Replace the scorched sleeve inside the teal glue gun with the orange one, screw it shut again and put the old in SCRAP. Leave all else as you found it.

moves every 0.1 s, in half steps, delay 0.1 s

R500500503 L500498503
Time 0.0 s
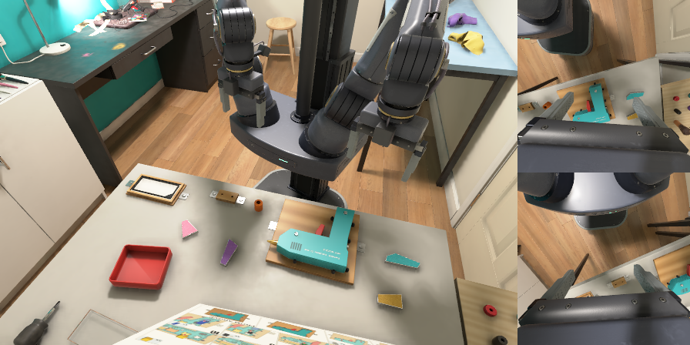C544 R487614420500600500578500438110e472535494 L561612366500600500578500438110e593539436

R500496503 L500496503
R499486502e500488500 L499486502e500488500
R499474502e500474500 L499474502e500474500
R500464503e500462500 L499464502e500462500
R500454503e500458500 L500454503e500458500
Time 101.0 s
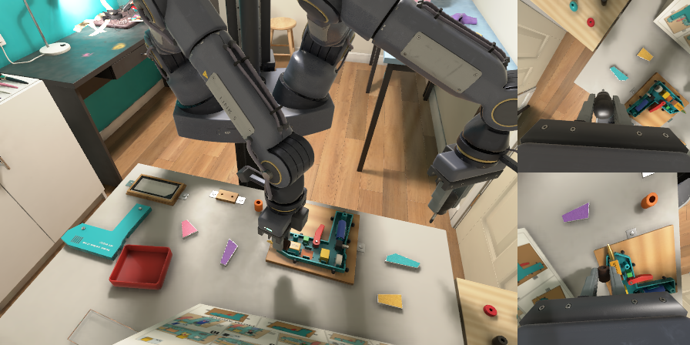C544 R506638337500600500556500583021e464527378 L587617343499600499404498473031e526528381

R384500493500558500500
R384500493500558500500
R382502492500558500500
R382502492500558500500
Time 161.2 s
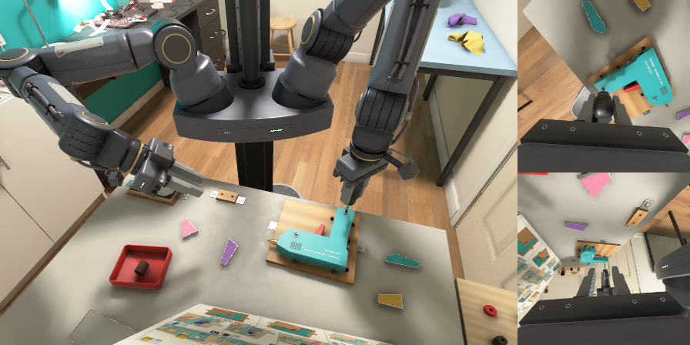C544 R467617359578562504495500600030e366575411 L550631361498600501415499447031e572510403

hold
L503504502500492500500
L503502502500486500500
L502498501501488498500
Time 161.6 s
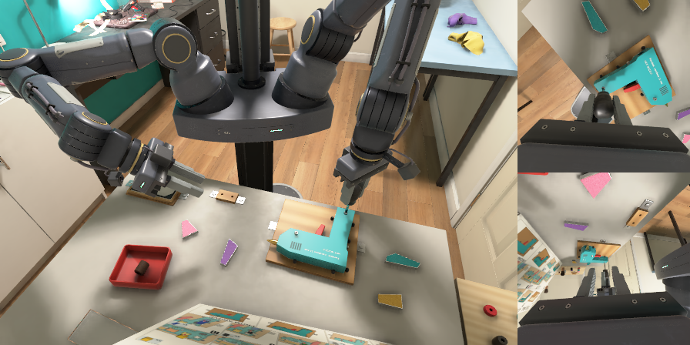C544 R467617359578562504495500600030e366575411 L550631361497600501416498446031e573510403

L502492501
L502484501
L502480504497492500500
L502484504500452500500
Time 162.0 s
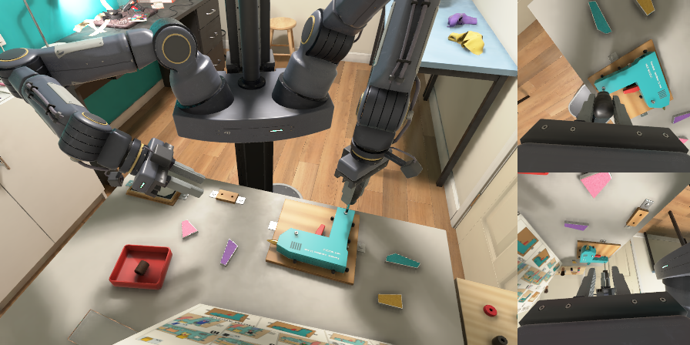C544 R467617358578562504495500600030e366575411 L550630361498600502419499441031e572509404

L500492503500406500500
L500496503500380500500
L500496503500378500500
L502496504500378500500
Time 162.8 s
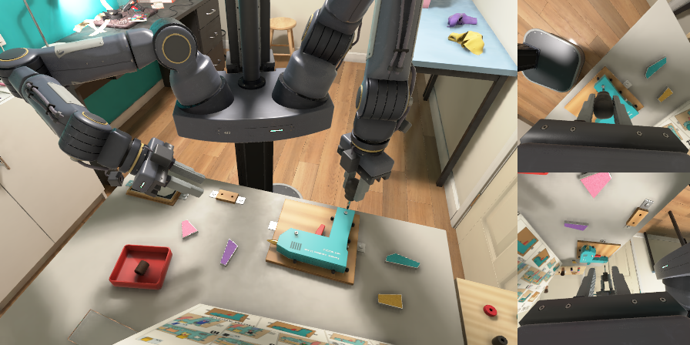C544 R467617359578562504495500600030e366575411 L550627362499600498548499413031e559503406

L500496503500378500500
L499496504500376500500
L499496504500376500500
L499496502500374500500e437504494
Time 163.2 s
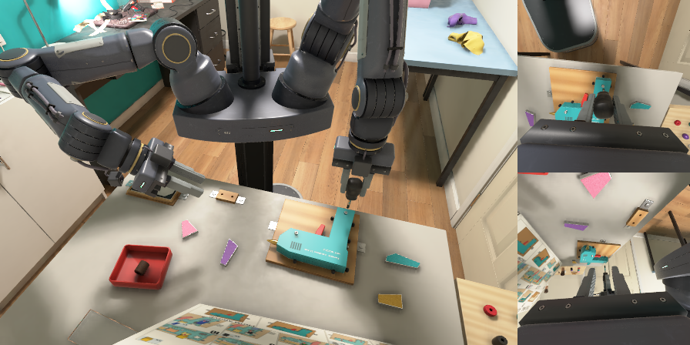C544 R467617359578562504495500600030e366575411 L550627362501600498598499482031e548502406

L500496500500388500500
L500498500500426500500
hold
L502500501499496502500
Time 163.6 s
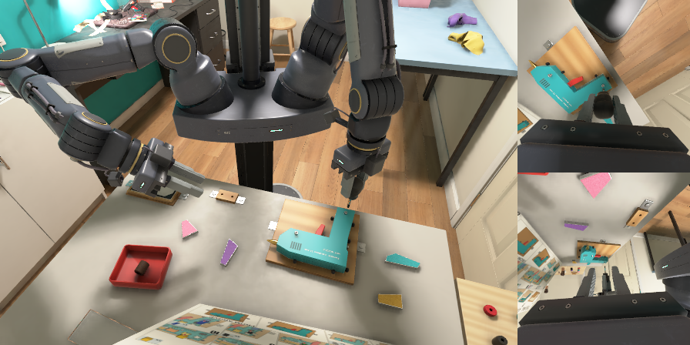C544 R467617359578562504495500600030e366575411 L550626362503600499583498555031e537503405

L502498501
L500500503
L500508503500500500500
L500518503
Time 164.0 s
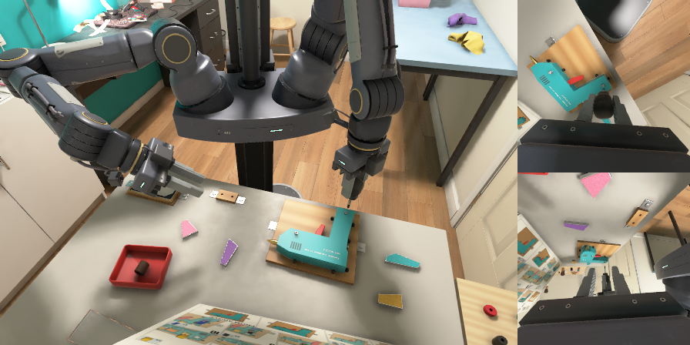C544 R467617359578562504495500600030e366575411 L550626362502600499582499557031e537503405

L502520501
L502518501
L500514503
L500510503500508500500
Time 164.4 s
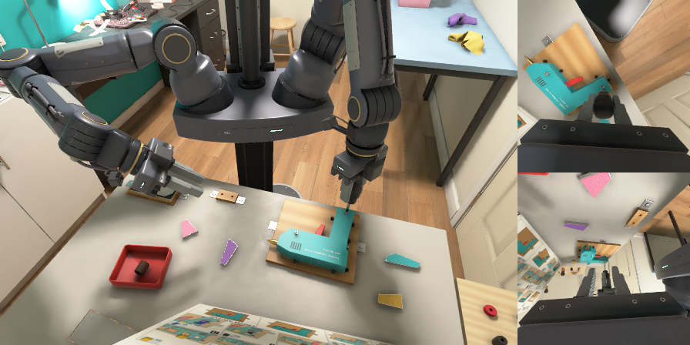C544 R467617358578562504495500600030e366575411 L550630362502600499582499557031e537505402

L503504502500544500500
L503504502500586500500
L503504502500608500500
L504504501500614500500
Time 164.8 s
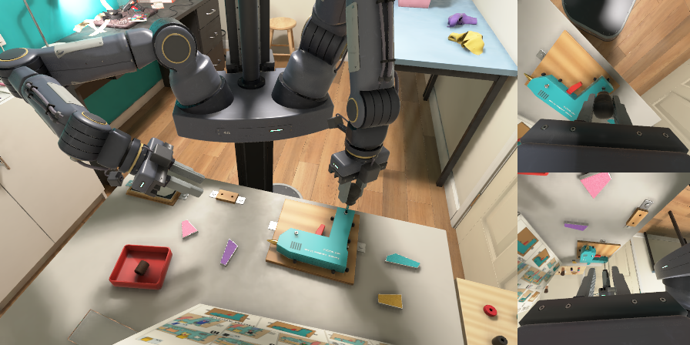C544 R467617359578562504495500600030e366575411 L549631362502600498596499530031e542505402

L504504501500614500500
L504504501500606500500
L503502502500570500500
hold
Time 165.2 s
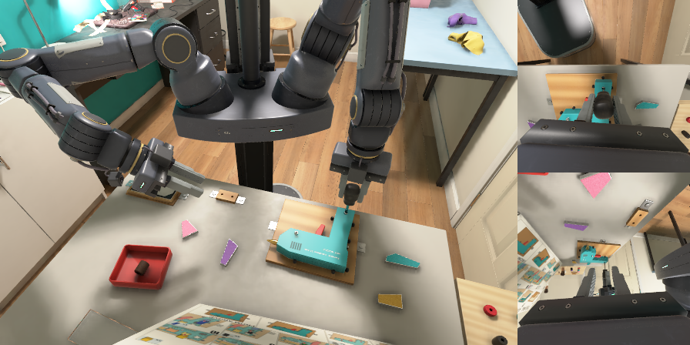C544 R467617359578562504495500600030e366575411 L550631362500600498592499461031e553505402

hold
hold
L503502502500530500500
L503502502500558500500e517506498
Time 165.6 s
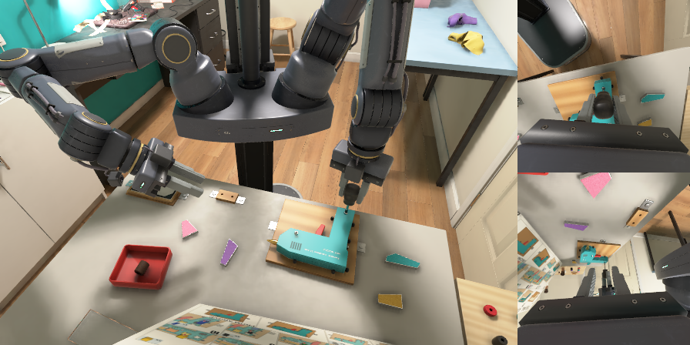C544 R467617359578562504495500600030e366575411 L550631362500600498582499443031e554505402

L503502502500570500500
L502502501498566499500
L502502501500544500500
L502502501500520500500
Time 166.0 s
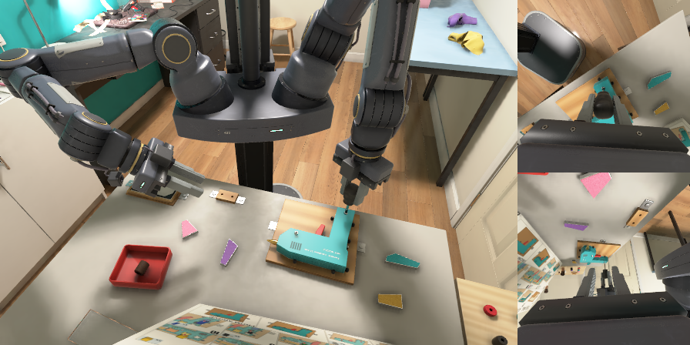C544 R467617359578562504495500600030e366575411 L550631362498600498553499415031e559506403

hold
hold
L502500501498496499500
L502498501500490500500
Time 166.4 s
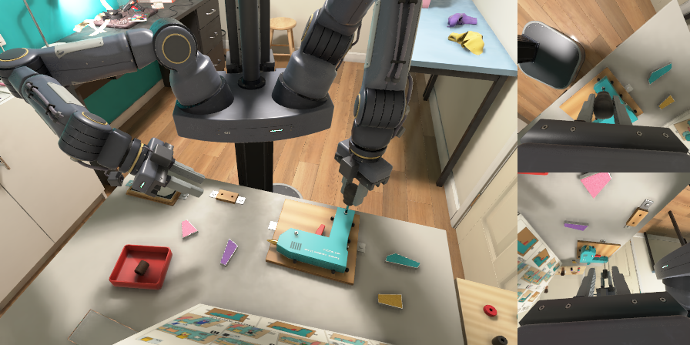C544 R467617359578562504495500600030e366575411 L550632362498600498547499412031e560506403

L503496502500490500500
L503490502
L502482501
L499480502500492500500
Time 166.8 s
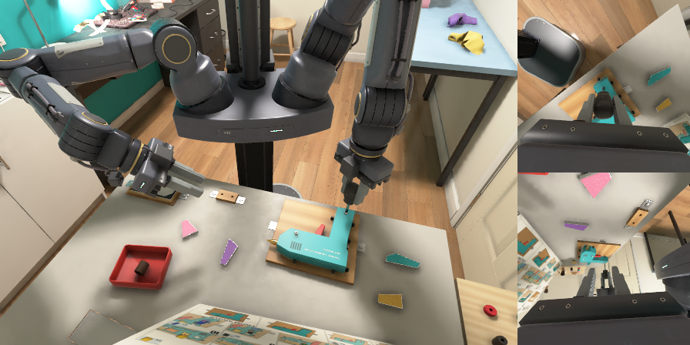C544 R467617358578562504495500600030e366575411 L550630362498600498551499414031e559505403

L488482496500454500500
L476486492500410500500
L469488488501388498500
L467490490501382498500
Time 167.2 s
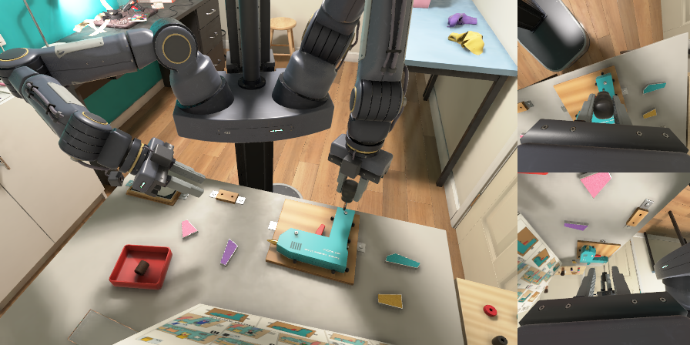C544 R467617359578562504495500600030e366575411 L547627360499600498582499443031e554503405

L470490489500382500500
L471490488499382502500
L470490487499382502500
L469490488500384500500e417510499
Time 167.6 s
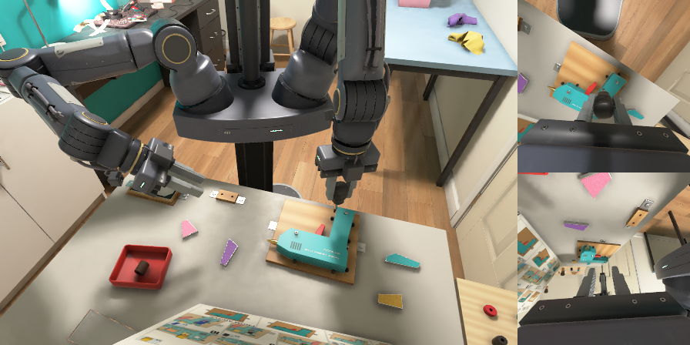C544 R467617359578562504495500600030e366575411 L540625358501600498597499524031e540503405

L468492485500382500500
L470494487500382500500
L473496486500382500500
L473498486500382500500
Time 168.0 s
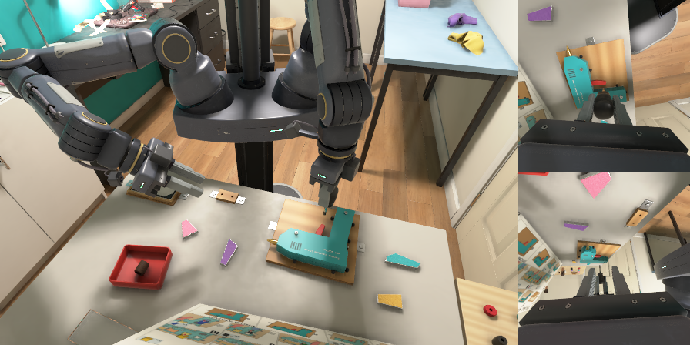C544 R467617359578562504495500600030e366575411 L533624354502600500546499589031e523505405

L471500488500384500500
L470500487499382502500
L471502485499382502500
L473504486500380500500
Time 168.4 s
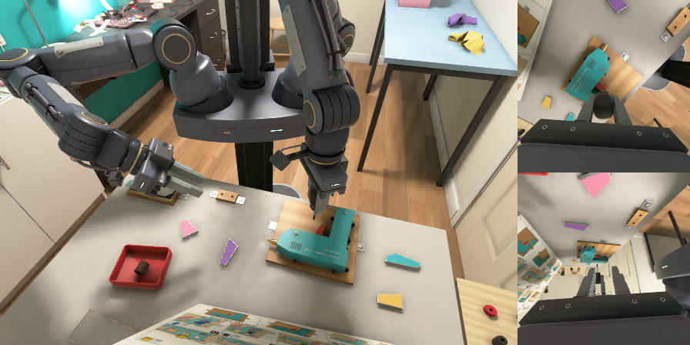C544 R467617359578562504495500600030e366575411 L527624351501600502464499593031e509511405

L473504486500382500500
L474502487500384500500e442548500
L473502486500382500500
L476504489500392500500
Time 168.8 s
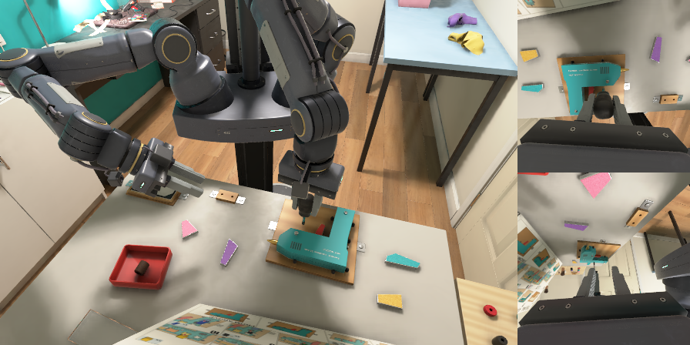C544 R467617359578562504495500600030e366575411 L521625348500600502406499533031e496520405

L485502493500432500500
L496500499500472500500
L502498501499494502500
hold
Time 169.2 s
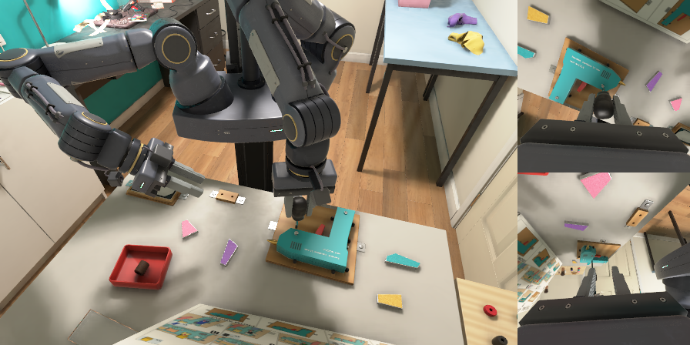C544 R467617359578562504495500600030e366575411 L518626347499600502400499493031e490526406

hold
L503508502501500498500
L505518504
L506522502
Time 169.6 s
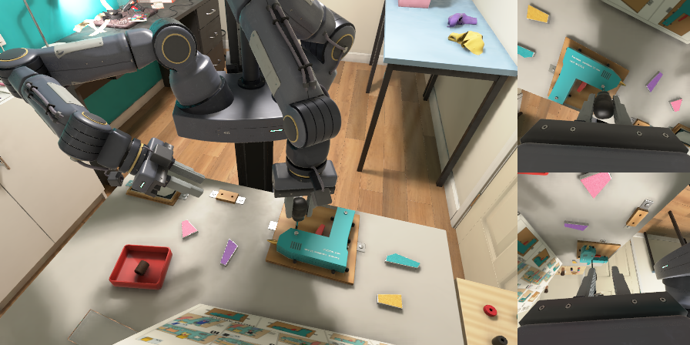C544 R467617359578562504495500600030e366575411 L518627347499600502400499493031e490526406

L503518502
L502512501
L500510503500508500500
L502504501500546500500
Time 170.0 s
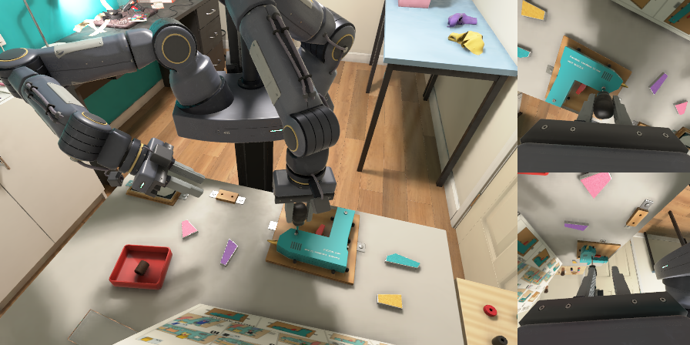C544 R467617359578562504495500600030e366575411 L518630347499600503400499493031e490528404

L500502503500590500500
L500502503500614500500e528478494
L502502504499618502500
L502502504499618502500
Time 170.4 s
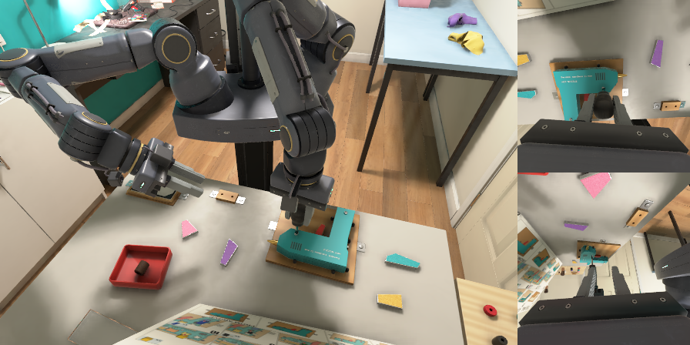C544 R467617359578562504495500600030e366575411 L518631347501600503410500544031e494525403

L502502504500616500500
L502502504500620500500
L502502504502618501500
L502502504502616501500e541480489
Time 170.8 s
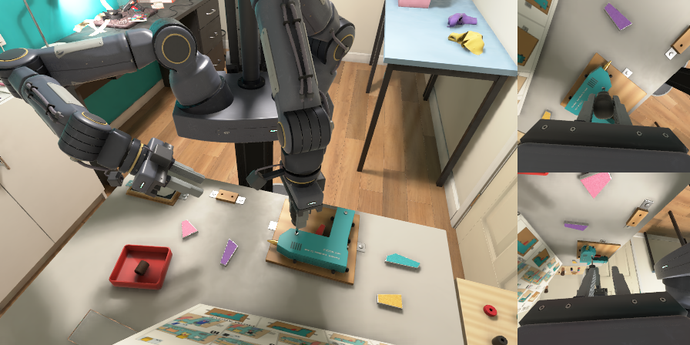C544 R467617359578562504495500600030e366575411 L518631347503600501484500599031e502519402

L502502504500618500500
L503502505500618500500
L505502504500620500500
L505502504502618501500
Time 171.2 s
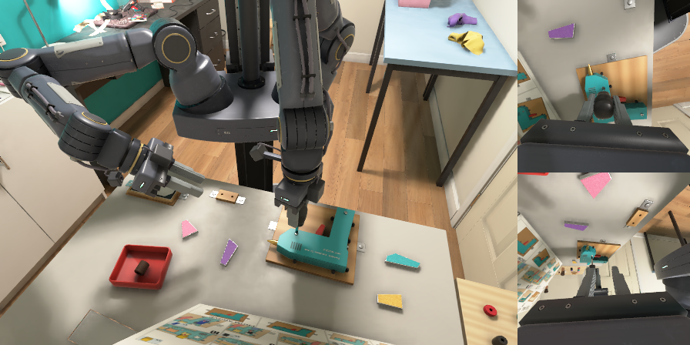C544 R467617359578562504495500600030e366575411 L518631347503600499563499578031e511514400

L505502504500618500500
L505502504500618500500
L503502502500616500500
L503502502500616500500
